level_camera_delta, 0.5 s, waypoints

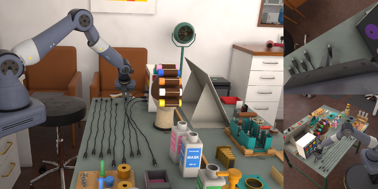R -73 517 1453, 5 92 39, 99 0 -14, 12. Base. Camera 545, 1 32 95, 100 -4 0

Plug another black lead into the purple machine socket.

R510475500500543500488 B500500499
